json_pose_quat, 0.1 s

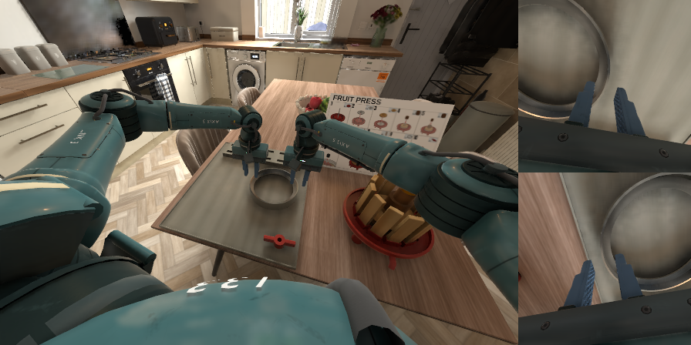R 526 93 89, 0 -1 -100, -16 99 0, 28. L 505 261 77, 0 0 -100, -21 98 0, 27. Base. Head 26 43. Camera 104 36 507, 66 32 -68, 43 -90 0
{"right": {"position": [0.526, 0.093, 0.089], "rotation": [0.001, 0.081, -0.997, 0.002], "gripper": 0.028}, "left": {"position": [0.505, 0.261, 0.077], "rotation": [0.000, -0.108, 0.994, 0.000], "gripper": 0.027}, "base": [0.000, 0.000, 0.000], "head": [0.449, 0.751]}

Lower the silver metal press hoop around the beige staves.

{"right": {"position": [0.529, 0.097, 0.073], "rotation": [-0.003, 0.083, -0.997, 0.001]}, "left": {"position": [0.504, 0.263, 0.074], "rotation": [0.000, -0.081, 0.997, 0.000]}, "head": [0.447, 0.750]}
